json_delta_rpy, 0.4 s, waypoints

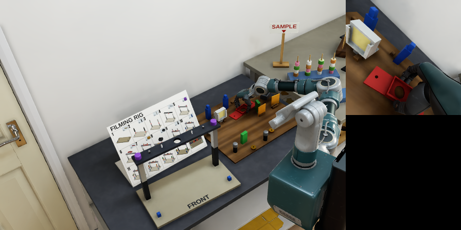R 600 -461 789, 2 0 -100, 99 -11 2, 44, tips 15 18 124, 24 77 125, 6 77 125, -10 40 61, -21 40 55. Base. Camera -286 852 2085, 57 -52 -64, -73 -67 -11

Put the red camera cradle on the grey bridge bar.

{"arm": {"position": {"x": -0.9, "y": 5.5, "z": 45.9}, "grip": 0.30, "thumb": {"thumb_x": 2.0, "thumb_y": 28.8, "thumb_z": -7.9}, "index": {"index_x": -1.4, "index_y": -16.0, "index_z": -3.1}, "middle": {"middle_x": 0.1, "middle_y": -13.9, "middle_z": -4.0}, "ring": {"ring_x": 0.0, "ring_y": 1.2, "ring_z": -3.4}, "little": {"little_x": -0.1, "little_y": 1.4, "little_z": -2.3}}}
